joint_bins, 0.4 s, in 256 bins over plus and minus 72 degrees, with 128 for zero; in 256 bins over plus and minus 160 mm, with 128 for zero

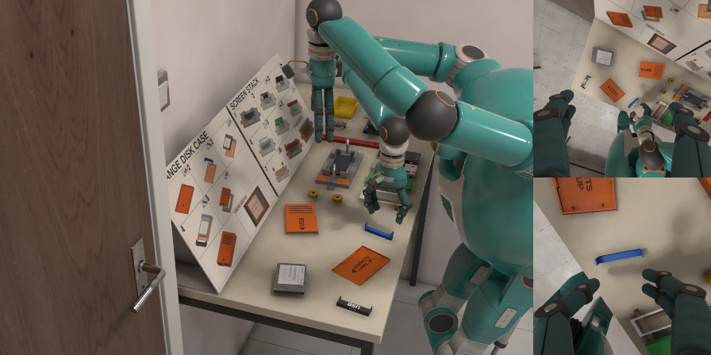R joints 112 30 -93 118 -87 69 -23, 296 33 55, 0 0 -100, 68 -73 0, 58, tips 0 -40 146, 12 35 147, -12 35 147. L joints 121 50 -65 73 -72 114 -35, 494 130 372, 0 0 -100, 0 -100 0, 126, tips 0 75 145, 12 -74 147, -12 -74 147. Torso joints 466. Base. Camera 693 1413 1010, -6 -85 -52, -100 7 0

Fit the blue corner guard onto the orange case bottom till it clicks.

124 125 125 126 123 126 130 116 128 128 128 128 128 128 128 128 128 128 128 128 128 128 128 128 255 128 128 128 128 128 128 128 128 128 128 128 128 128
